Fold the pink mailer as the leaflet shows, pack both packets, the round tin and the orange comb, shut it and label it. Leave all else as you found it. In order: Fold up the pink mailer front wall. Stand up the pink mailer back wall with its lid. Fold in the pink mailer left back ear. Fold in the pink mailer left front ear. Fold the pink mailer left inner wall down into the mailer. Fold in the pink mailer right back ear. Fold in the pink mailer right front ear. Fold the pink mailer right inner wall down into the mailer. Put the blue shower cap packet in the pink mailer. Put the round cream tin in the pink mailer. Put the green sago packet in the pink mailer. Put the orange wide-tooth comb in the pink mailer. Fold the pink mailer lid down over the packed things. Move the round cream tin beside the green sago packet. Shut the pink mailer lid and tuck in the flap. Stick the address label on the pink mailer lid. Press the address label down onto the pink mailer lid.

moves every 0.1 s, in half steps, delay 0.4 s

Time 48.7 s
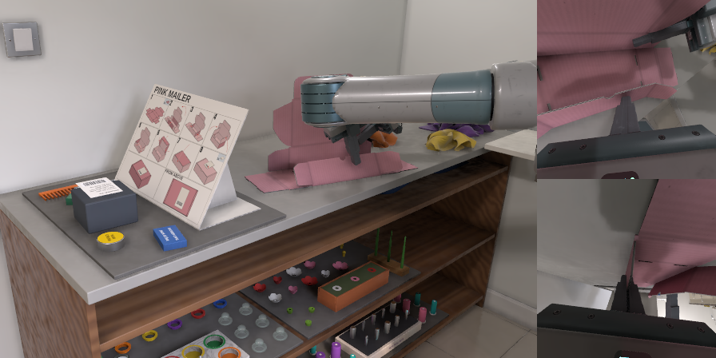C520 R566626654425554463541496409002e699567667 L568624616530589535586459529000e529554510

hold
hold
hold
hold
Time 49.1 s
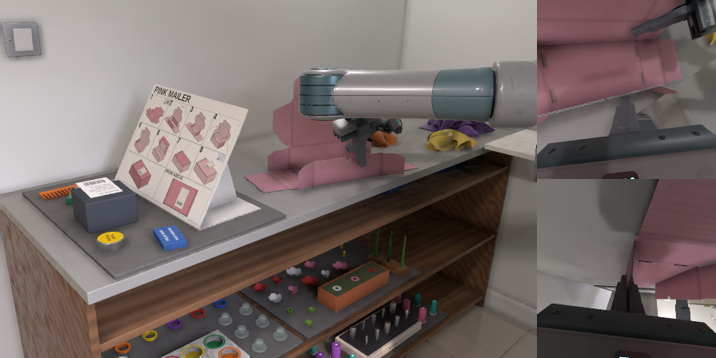C520 R566626654425554463541496409002e699567667 L571624610523591534589466532000e528551507

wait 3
L499498496
hold
hold
L489458486
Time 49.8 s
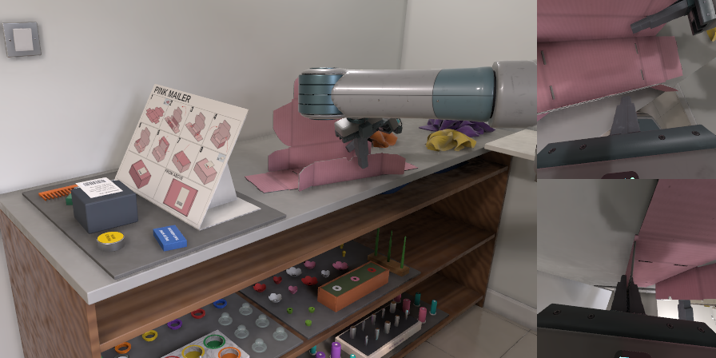C520 R566626654425554463541496409002e699567667 L572624608522592533589467531000e527551507

L474420475502498502500e488450470
R502502500500498500500 L447398470508494507500
R500498502500496500500 L423410473513492514500
R501498506500490500500 L395444485516488517500
R501498512500486500500 L374476496516488519500
R501498514502484500500 L360498505519486521500
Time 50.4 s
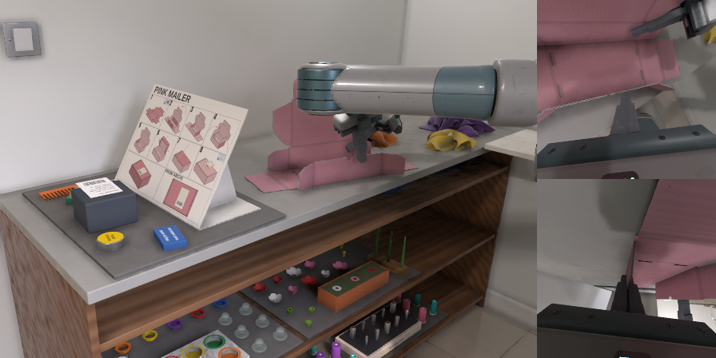C520 R566626654425554463542496409002e699567667 L569617606521591534589467532000e526548504

R501498514502484502500 L355510508519486521500
R501498512502486502500 L355514510519486523500
R500498510502486502500 L358518515519486523500
L360522525519486523500e499528486
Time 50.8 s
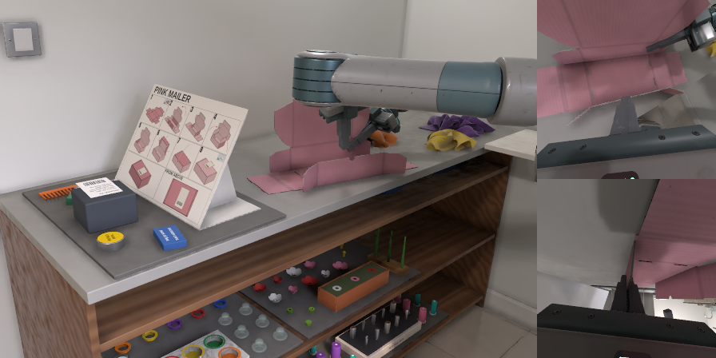C520 R566626655427554458546495412002e697568666 L553608604511590543590473535000e524541494

L362528535519486523500e501530504
R502502500 L367528546519486523500e506534517
R502504500 L373530557519488523500e509540535
L385524575516490517500e516536564
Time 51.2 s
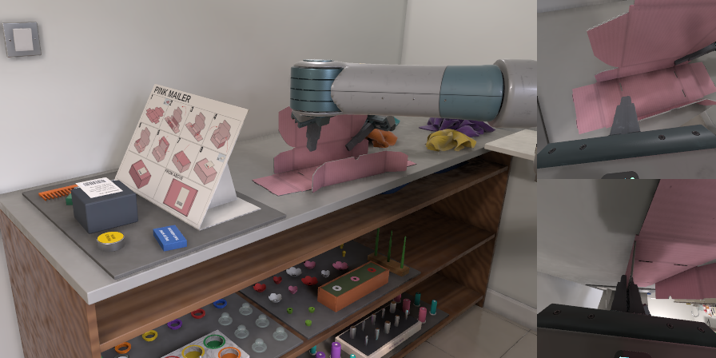C520 R566626657431554453554495416002e694570666 L530611607497585552590479539000e522544488

R502504500 L404530588511494512500
L440544592
L480558588
L503550563
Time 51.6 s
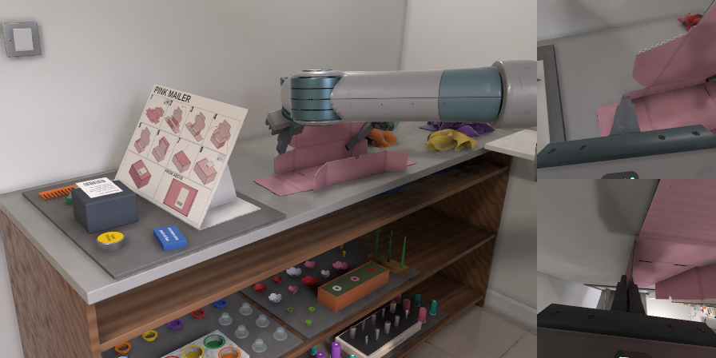C520 R566626658431554452555495416002e693570665 L508615615484578560589485543000e523549489

L509530535502498502500
hold
hold
hold
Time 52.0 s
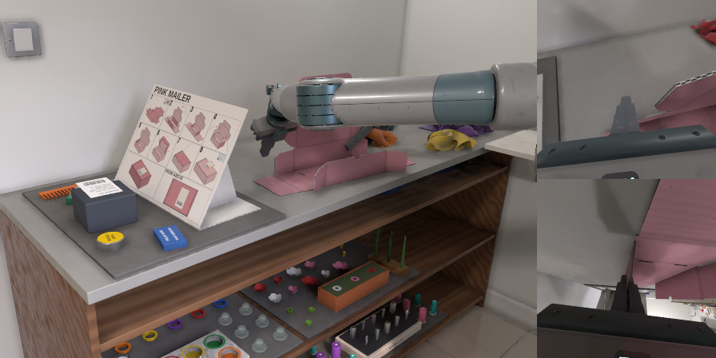C520 R566626658431554452555495416002e692570665 L498623629481576562589487544000e526555503

hold
hold
L504498499
L504498499
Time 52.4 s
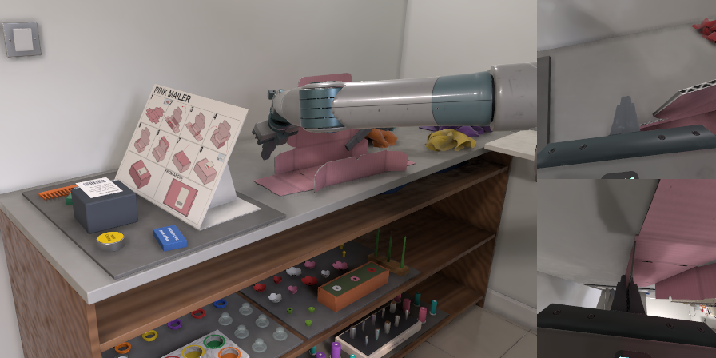C520 R566626658431554452555495416002e692570665 L499625632480575563588487545000e528558507

hold
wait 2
L516506507
L528512508500502500500
L535512480498504498500
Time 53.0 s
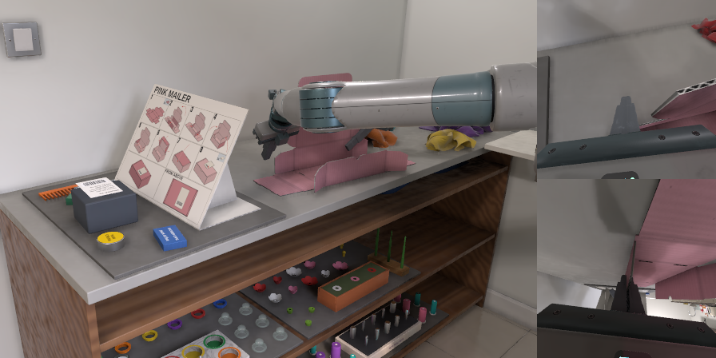C520 R566626658431554452555495416002e692570665 L499625632480575563588487545000e528558507

L533504442495504495500
L539496414494504491500
L555490411493504487500
L579490426491506486500
L595490447490506484500
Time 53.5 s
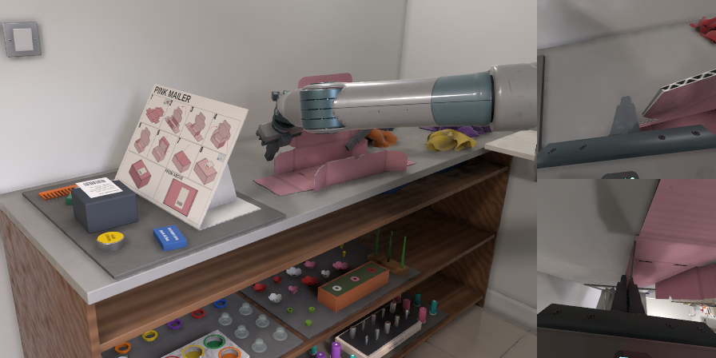C520 R566626658431554452555495416002e692570665 L503627633480576563589487544000e529558508

R502504500500502500500 L607490473488508480500
L608490498485506479500
L600492528484504481500
L587494553485502487500
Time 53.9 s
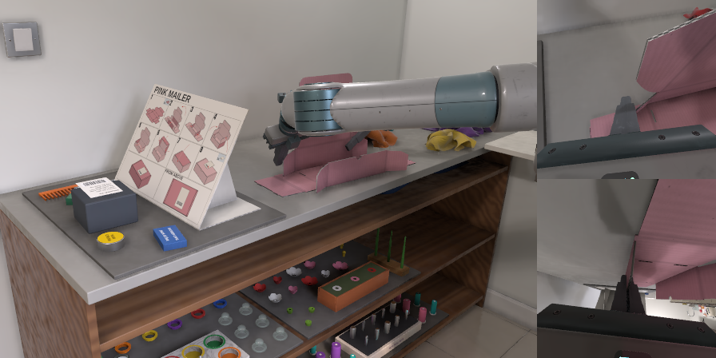C520 R566626657432554451555496417002e692570665 L510626620486579560589483543000e525556496

L561498577488500492500
L537498586489500494500
L516500566
L508498537
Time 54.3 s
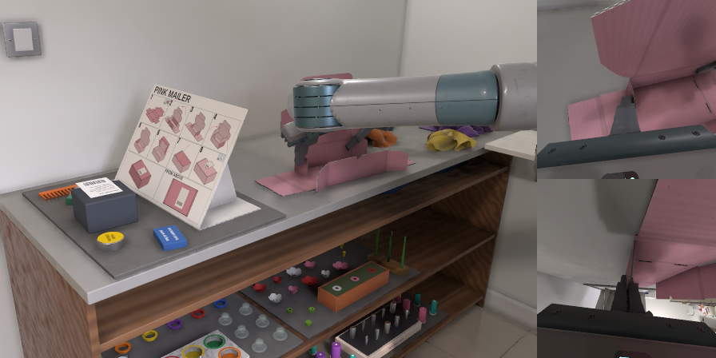C520 R566626657432554451556495417002e692571665 L526625618496584555588477542000e525554497

hold
hold
hold
L499492496500500500500
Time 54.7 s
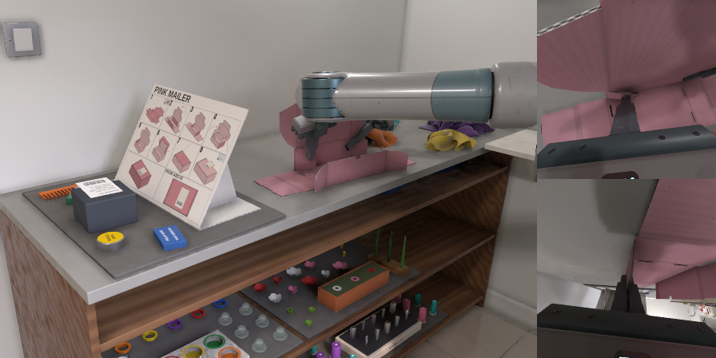C520 R566626658431554452555495417002e692570665 L534625630500587549587477543000e530553513

L502462479496500499500
L505428456491500496500e487450476
L512418422488500492500e476438454
Re491504498 L519430394486500493500e472446432
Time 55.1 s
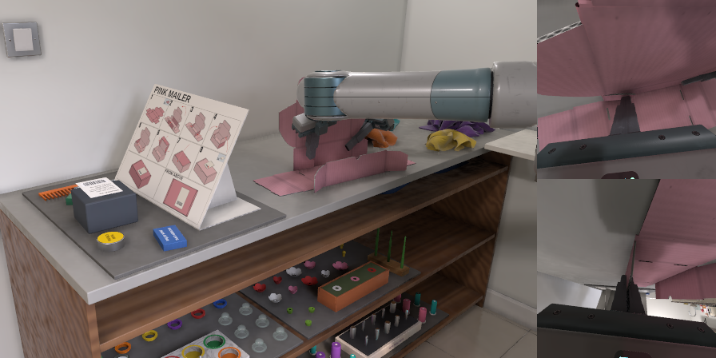C520 R566626658431554452554495416002e692570665 L535625632500588548587477543000e531553515

L522458371484500491500e468464415
L526472360484500491500e470474406
Re491500498 L527484355484500491500e474480403
L529488355484500491500e478484405
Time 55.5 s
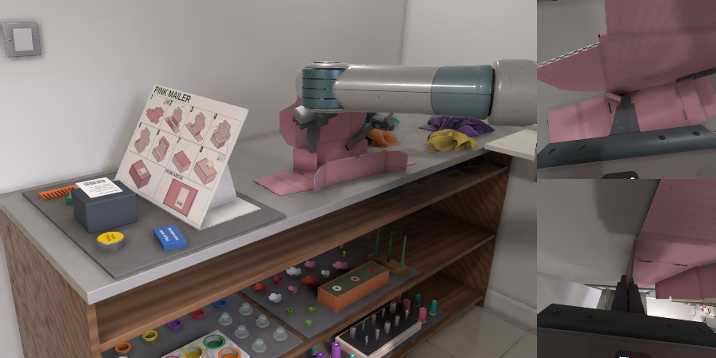C520 R566626658431554452555495416002e693570665 L535617627501589545587477544000e529547511

Re494508499 L523494354484500491500e481486402
L517502359484500491500
L514534383482500492500
L511566418482500492500
